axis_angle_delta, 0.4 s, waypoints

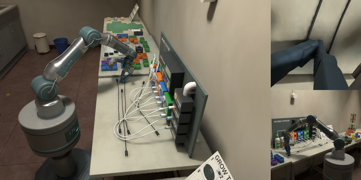R 318 513 12, -27 -14 -95, -85 -43 31, 0. Base. Camera 821 -759 849, -24 79 -56, 96 30 1

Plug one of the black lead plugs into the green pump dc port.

position: -0.6 0.3 2.0; rotation: 0.13 -0.99 0.00 0.4; gripper: 1.8
base: 0.0 0.0 0.0
